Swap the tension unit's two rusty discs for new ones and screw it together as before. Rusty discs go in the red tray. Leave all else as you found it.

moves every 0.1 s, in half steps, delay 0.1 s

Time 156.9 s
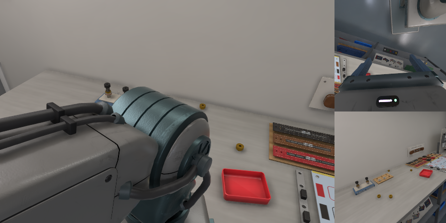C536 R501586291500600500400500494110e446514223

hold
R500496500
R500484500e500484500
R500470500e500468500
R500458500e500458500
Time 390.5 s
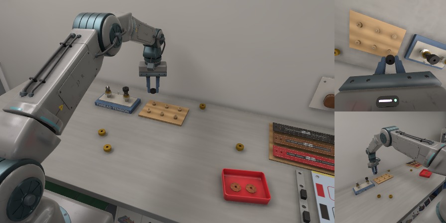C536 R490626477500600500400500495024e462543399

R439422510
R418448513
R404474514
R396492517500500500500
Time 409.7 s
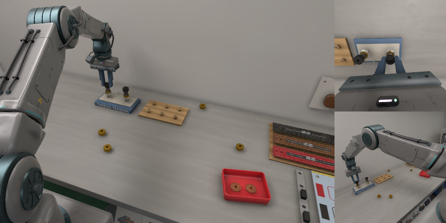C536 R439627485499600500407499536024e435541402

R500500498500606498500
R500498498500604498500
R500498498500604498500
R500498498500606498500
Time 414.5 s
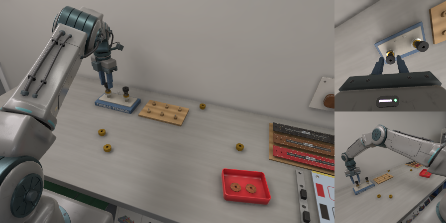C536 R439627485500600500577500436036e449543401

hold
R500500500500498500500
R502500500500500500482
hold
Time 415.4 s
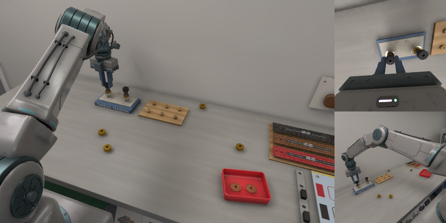C536 R440628485500600500590500456024e450544401

R500500500500598500500
R500500500502604500500e474490499
R500500500502606498500
R500500500500606498500
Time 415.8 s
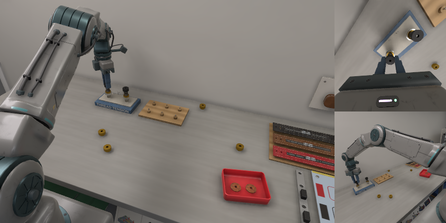C536 R440628485500600500540500409025e447542401

R500500498500606498500
R500498498500606498500
R500498498500606500500
R500498498500606500500
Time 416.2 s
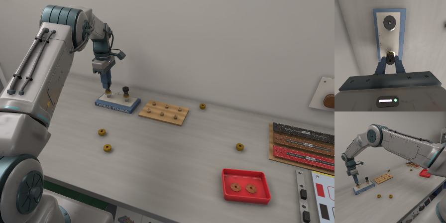C536 R439628485500600500464500407024e442541401

R500498498500604498500
R500498498500604498500
R500498498500606498500
R500498498500606498500
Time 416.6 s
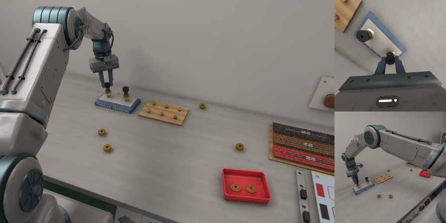C536 R439628485500600500409500459024e438541402

R502498498500606498500
R502498498500606498500
R502498498500606498500
R500498498500606498500
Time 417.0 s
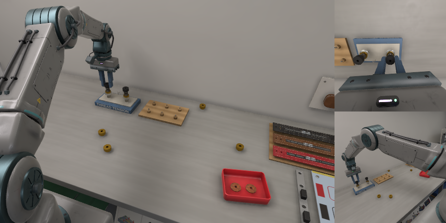C536 R439628485500600500404500527024e434542402

R500498498500606498500
R500498498500606498500
R502498498500606498500
R502498498500606498500
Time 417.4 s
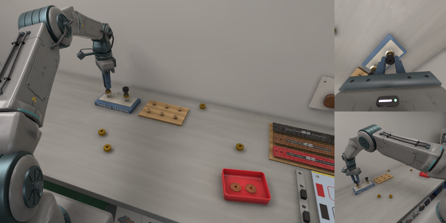C536 R439628485499600500460500592024e430542402

R502496498500606498500
R502496500500604498500
R502496500500604498500
R502496500500606498500
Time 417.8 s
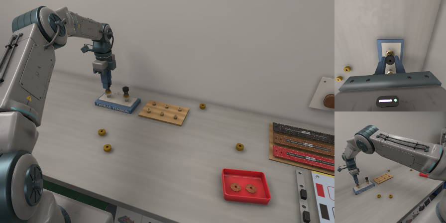C536 R439628485499600500536500593024e426544402

R502496500500606498500
R502496500500606498500
R502496500500578498500
R502496500500536498500
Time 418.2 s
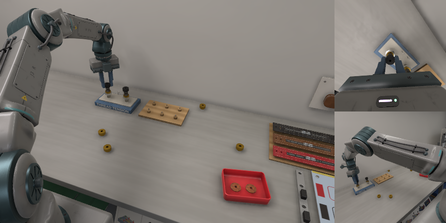C536 R439628485499600500591501542024e423545402

hold
hold
R502496500500500498511
hold
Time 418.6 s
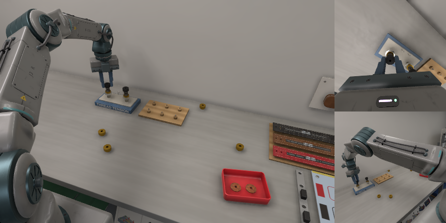C536 R439628485499600500594501534024e422546402

hold
hold
R500502500500488500500
R500500500500450500500
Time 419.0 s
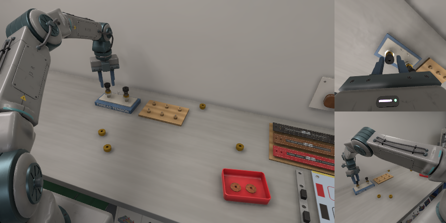C536 R440628485500600500594500535035e422546402

R500500498500414500500
R500500498500396500500
R500500500498394500500
R500500500498394502500e512498499
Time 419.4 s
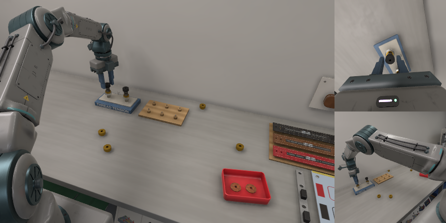C536 R440628485500600500555500583035e424544402

R500500500500394502500
R500500500500392500500
R500500500500392500500
R500500500498394500500
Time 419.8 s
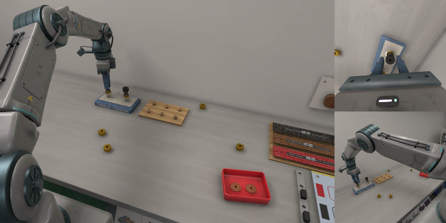C536 R439628485500600500479500598035e427543402

R500500500498394500500
R500498500500394502500
R500500498500394502500
R500500498498394500500
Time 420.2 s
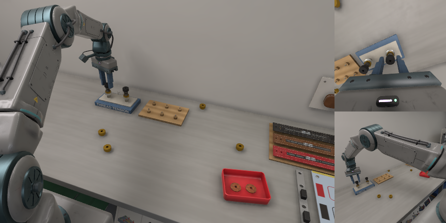C536 R439628485500600500416500554035e432542402

R498500500498392500500
R500500500500392500500
R500500500500394502500
R500500500498394502500
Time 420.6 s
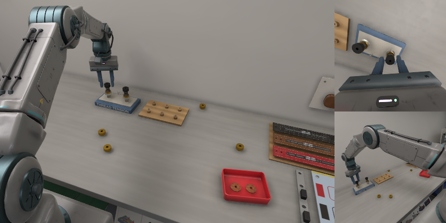C536 R439628485500600500403500478035e436541401

R500502500498394500500
R500500500500394500500
R498498498500394502500
R500500500500394502500
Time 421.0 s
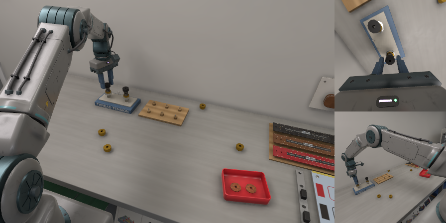C536 R439628485500600500447500415035e441541402

R500502500500392500500
R500500500500392500500
R500498500500404500500
R500500500500442500500
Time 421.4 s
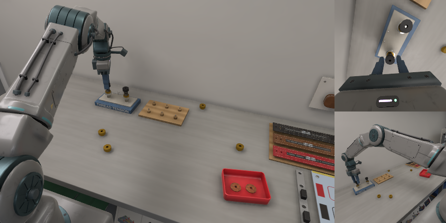C536 R439628485500600500523500403035e445542401

hold
hold
R502498500500500500483
hold
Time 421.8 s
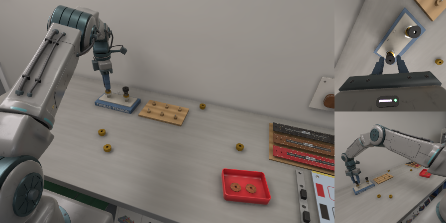C536 R439628485500600500539500408035e446542401

hold
hold
hold
R500500500500528500500
R500500500500572500500
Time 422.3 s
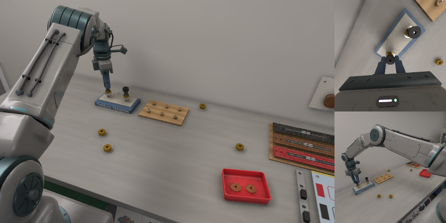C536 R439628485500600500539500408025e446542401

R500500500500598500500
R500500498500606500500
R502500498500606498500
R502500498500606498500
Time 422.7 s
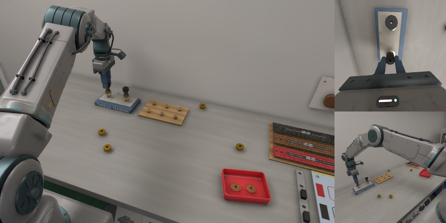C536 R439628485500600500467500406025e443542402

R502500498500606498500
R502500498500608500500
R500500498500608500500e472498499
R500500498500606498500
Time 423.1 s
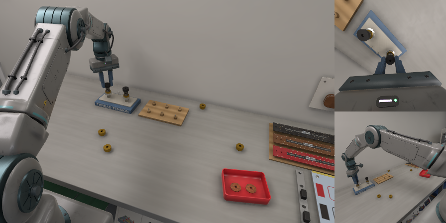C536 R439628485499600500410499457025e439541402

R500498498500606498500
R502498498500608498500
R502498498500608498500
R502498498500606498500
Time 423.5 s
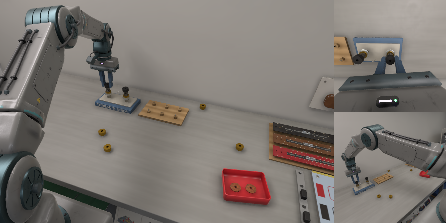C536 R439628485499600500406499534024e434542402

R502498498500606498500
R502498498500606498500
R502498498500606498500
R500498498500608498500
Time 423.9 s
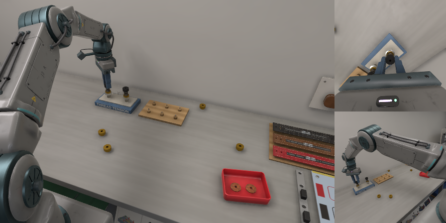C536 R439628485499600500449500586024e430542402

R500498498500608498500
R502498500500606498500
R502498500500606498500
R502498500500606498500
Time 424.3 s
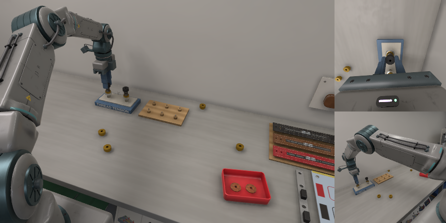C536 R439628485499600500535500594024e426543402

R502496500500606498500
R502496500500606498500
R502496500500580498500
R502496500500538498500
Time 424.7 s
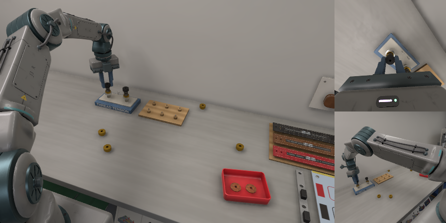C536 R439628485500600500590501543024e422545402

hold
hold
R502496500502498500511
hold
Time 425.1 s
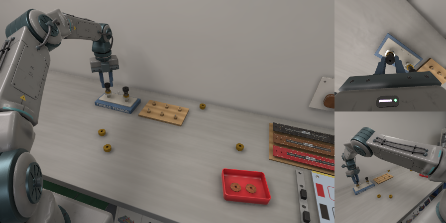C536 R439628485500600500594500534026e422546402

hold
hold
R500502500498490498500
R500502500498452500500
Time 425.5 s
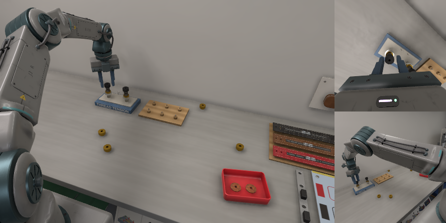C536 R440628485500600500594500535035e422545402

R500502500500414500500
R500500500500398500500
R500498498500396500500
R500498500500394502500
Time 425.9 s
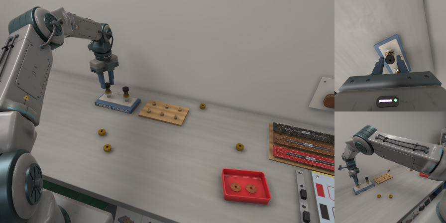C536 R439628485500600500556500583035e424544402

R500500500498394502500e514498499
R500500500498394500500
R500502500500394500500
R500500498500394500500
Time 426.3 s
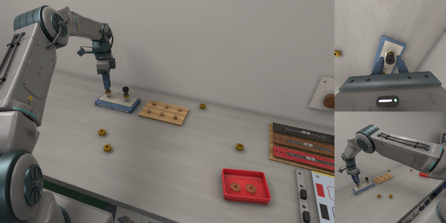C536 R439628485500600500490500600035e427543402

R500500498498394500500
R500498500498394500500
R500500500500394502500
R500500500500394502500
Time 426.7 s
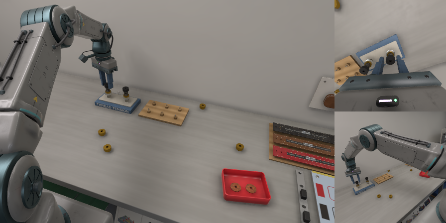C536 R439628485500600500417500555035e431542402

R500500500500396500500
R500500500498396500500
R500500500498394500500
R500500500500394502500
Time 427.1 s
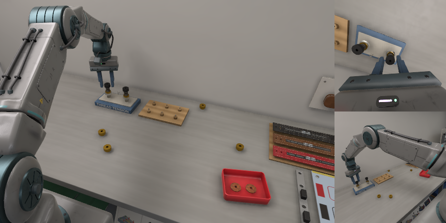C536 R439628485500600500400500491035e436541402

R498500500500394502500
R500500498500394500500
R500500500500394500500
R500500500500394500500
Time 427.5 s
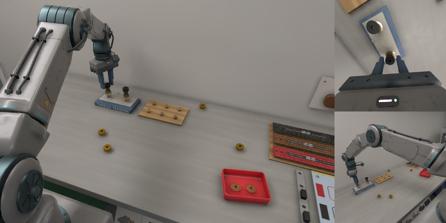C536 R439628485500600500437500423035e441541401

R500500500498394500500
R500500500498396500500
R500500500500396502500
R500500498500394502500
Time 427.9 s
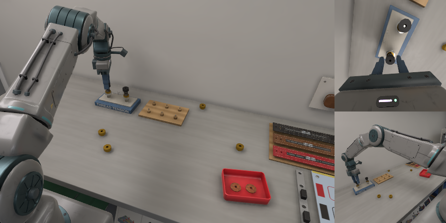C536 R440628485500600500519500402035e445542402

R498500498500394500500
R498500500500394500500
R500500500500404502500
R502500500500442502500
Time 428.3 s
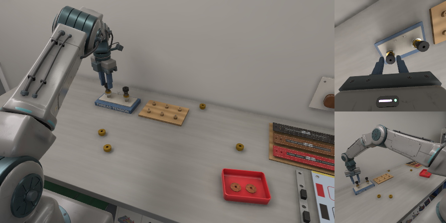C536 R439628485500600500583500444035e449543401

R500500500500480500500
hold
hold
R500500500500502500481
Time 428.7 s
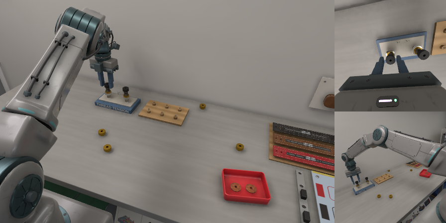C536 R439628485500600500591500459035e450544401

hold
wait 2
R500500500500500500491
Re492498499
hold
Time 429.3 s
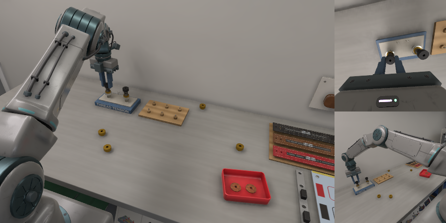C536 R440628485500600500591500458024e450544401

hold
hold
R500500500500542500500
R500500500500582500500
